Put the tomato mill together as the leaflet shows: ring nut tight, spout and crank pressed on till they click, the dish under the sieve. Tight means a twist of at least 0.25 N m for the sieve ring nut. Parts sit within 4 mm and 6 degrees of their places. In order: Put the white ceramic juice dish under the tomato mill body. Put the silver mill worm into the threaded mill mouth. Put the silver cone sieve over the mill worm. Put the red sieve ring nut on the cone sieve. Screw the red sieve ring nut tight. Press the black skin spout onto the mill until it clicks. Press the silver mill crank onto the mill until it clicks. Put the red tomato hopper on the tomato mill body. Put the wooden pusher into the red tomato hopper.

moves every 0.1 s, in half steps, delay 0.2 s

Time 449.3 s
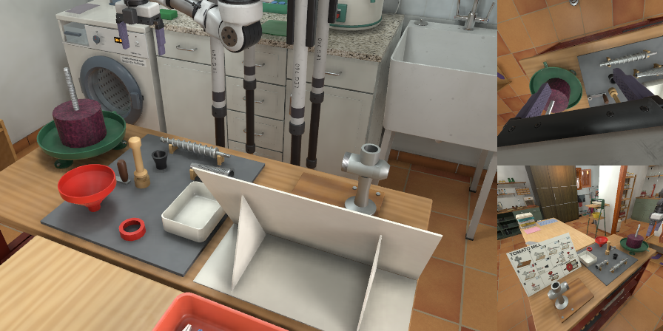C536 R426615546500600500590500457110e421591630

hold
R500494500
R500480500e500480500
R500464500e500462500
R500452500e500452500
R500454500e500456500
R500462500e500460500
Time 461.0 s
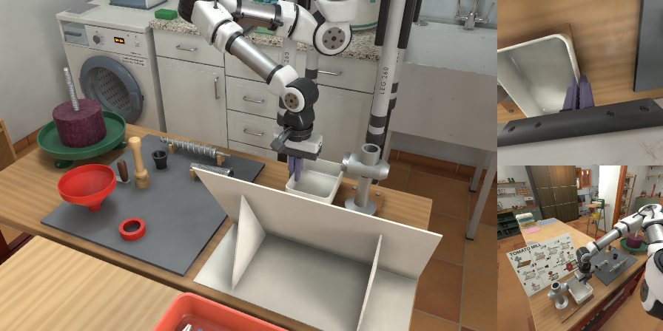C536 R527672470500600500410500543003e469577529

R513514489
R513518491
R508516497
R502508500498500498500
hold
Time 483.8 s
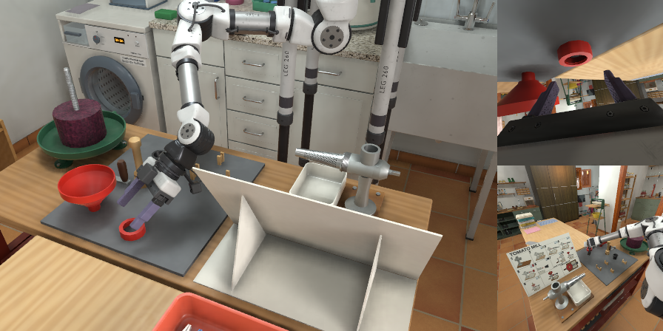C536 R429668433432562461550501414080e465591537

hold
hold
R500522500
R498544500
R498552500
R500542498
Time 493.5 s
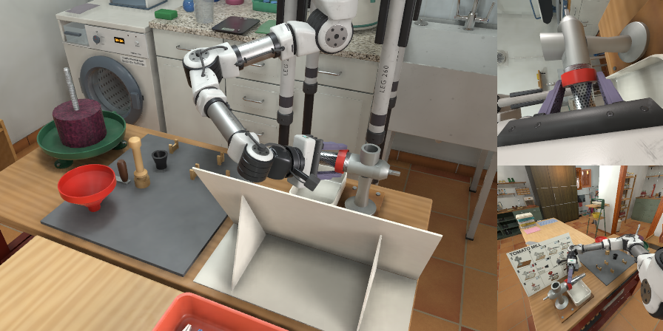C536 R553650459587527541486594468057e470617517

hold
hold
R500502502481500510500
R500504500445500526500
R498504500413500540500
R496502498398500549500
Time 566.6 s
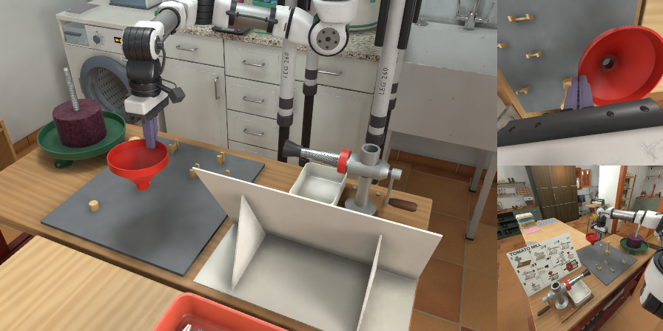C536 R446639461497600493469493405001e466586553

R642466504500506498500
R644468506
R644468506500504498500
R644468506502504498500
R644470504500504498500
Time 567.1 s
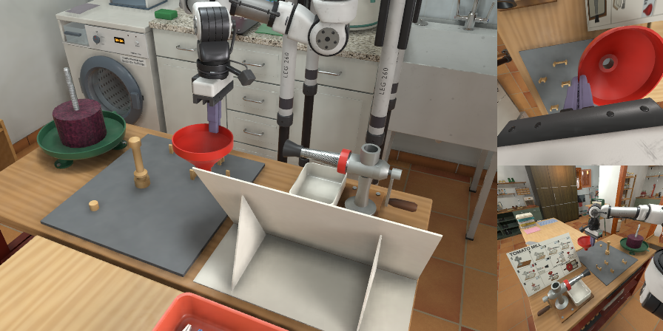C536 R483630462497600493464493407001e469577554

R644470504500504498500e501486436
R644470504500504498500e501494420
R645472502500504498500e505500400
R644474504e518486391
R644476504502504498500e526490376
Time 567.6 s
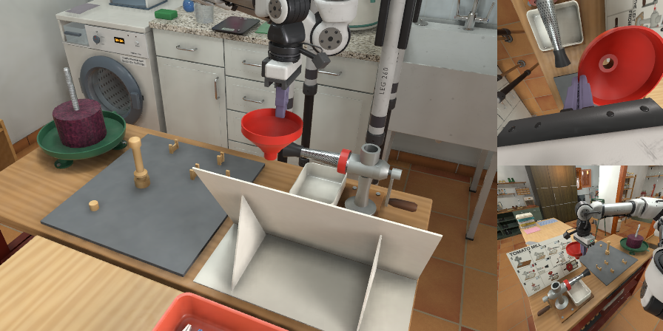C536 R520622463497600494461493408001e470570541

R644478504e541488366
R642486504504502496500e552500359
R632492505507502495500e563494374
R600496503507502495500e553504401
R564498501504502496500e536518430
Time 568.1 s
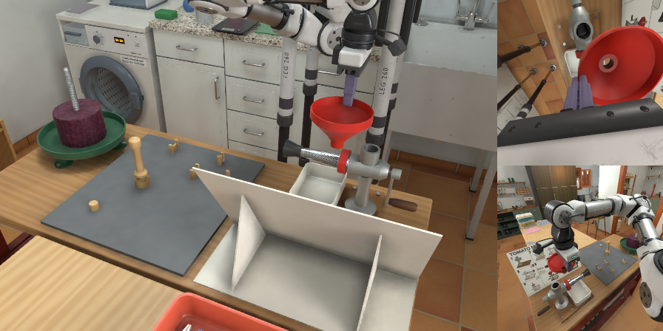C536 R556616464497600496458495409001e479567508

R532500502e519518460
R514500500
hold
R502500500
hold
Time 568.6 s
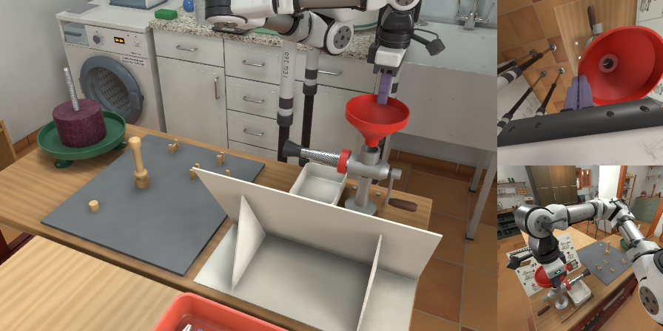C536 R572616465499600500457499410001e488569492

hold
R498510498498500502500
R498518498496500502500
R500520498496500502500
R500516500
R500518500
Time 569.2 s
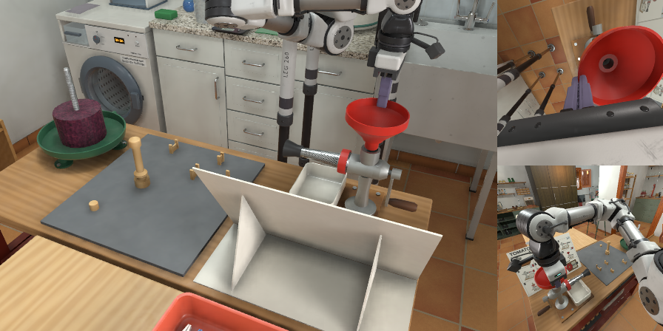C536 R572618465498600498457498410001e488569492

R500520500
R500522500
R500520500
R500512500
R500504500
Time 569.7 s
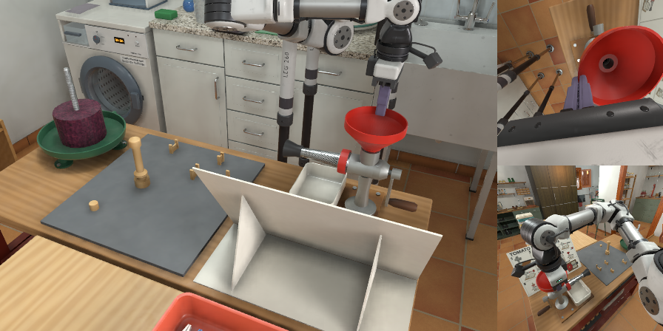C536 R572624465498600498457497410001e487571492

hold
hold
R500502500500500500527
hold
hold
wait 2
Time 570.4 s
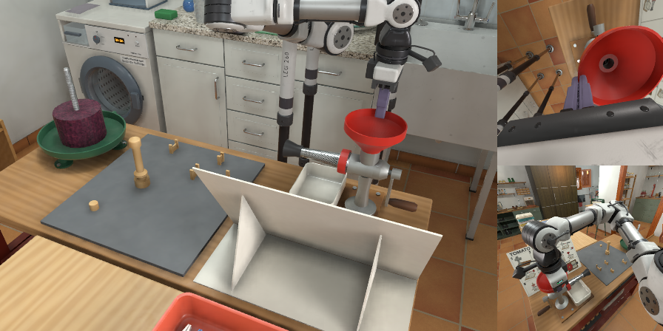C536 R572625465498600498457497410008e487571491

hold
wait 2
R500476500
R494452501500500500503
R472446503498498500500
R443454506498494502506
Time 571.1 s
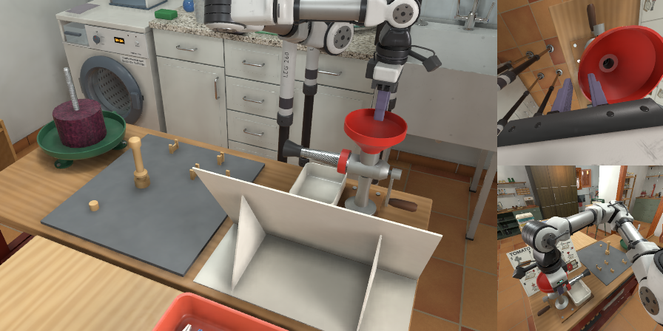C536 R572623465498600498457497410028e487571492

R404468509498492502500
R374480512498492502505e432538607
R358498512500492502500e434526637
R356512514500492502504e448512653
R356522514502494500500e466502657
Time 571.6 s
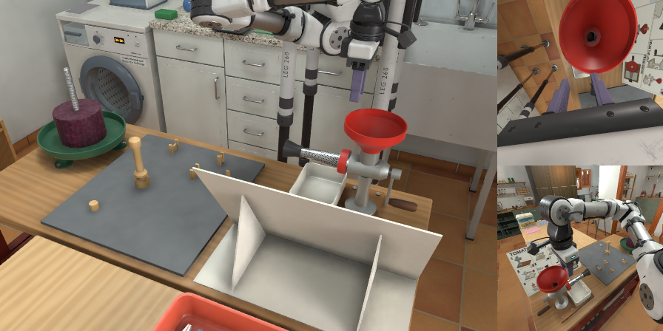C536 R554613466498600495461495408038e476574508

R356528514502496500504e478518638
R356532514502496500500e492516624
R358534514502496500504e498520606
R358534514502496502500e500526587
R358536514502496502503e506516575
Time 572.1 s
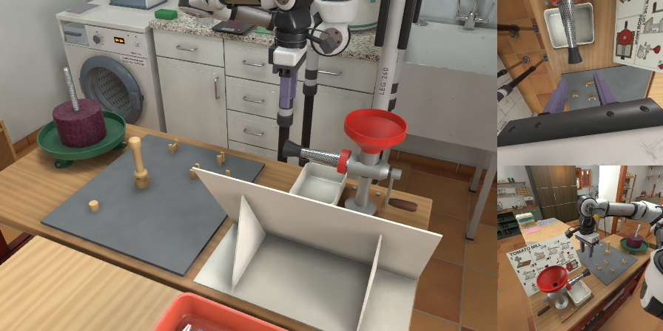C536 R517618470499600496466496406046e468578545

R358538514502496500500e509508561
R358536514502496500500
R358536512502496500500
R356538512502496500500
R356538512502496502500
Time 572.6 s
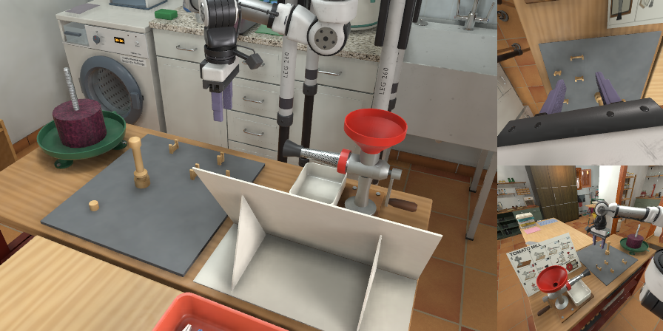C536 R480627474500600498470498405053e469583564

R358538512502496502500
R362536513502496502500
R372536512502496500500
R401528507
R433518503500498502500
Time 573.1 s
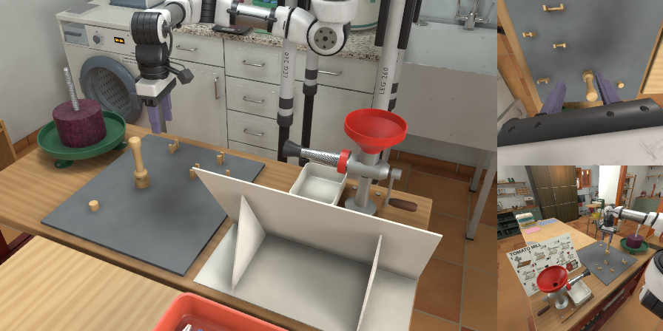C536 R447636478500600500473500404053e468590564

R466510500
hold
hold
hold
hold
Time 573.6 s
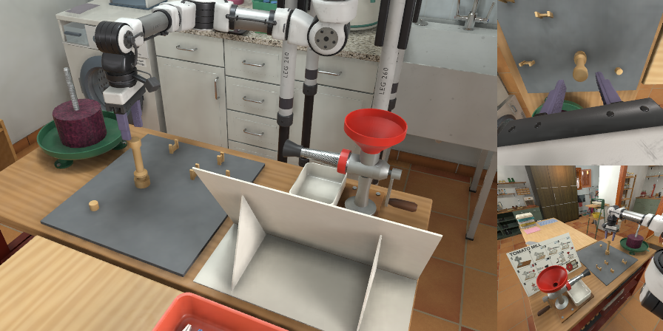C536 R428642480500600500475500403053e466593560

hold
R500522500
R498546500
R498554500
R500546500
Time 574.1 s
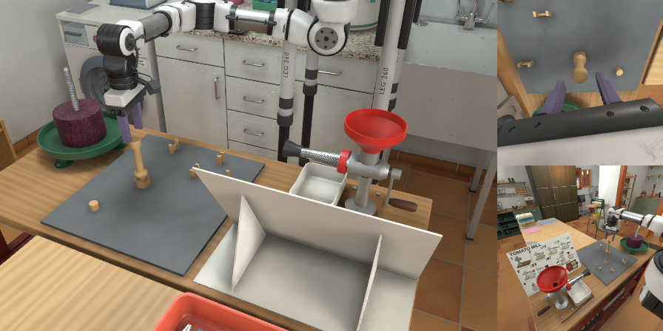C536 R428644479500600500475500403053e466593560

R500526500
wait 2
R500500500500500500460
R500500500500500500460
R500500500500500500460
hold
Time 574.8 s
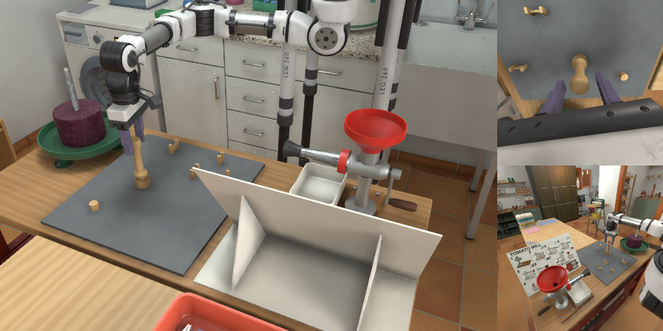C536 R428652479500600500475500403053e466598561

R500500500500500500460
R500500500500500500465
hold
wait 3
R500478500
R502456498
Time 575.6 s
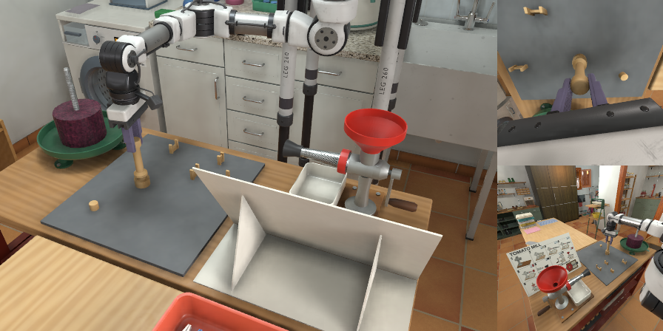C536 R428652479500600500475500403028e466598561

R517436496
R539430492
R566420489502502502500
R586414484502504502500
R599410481500504500500e514430502
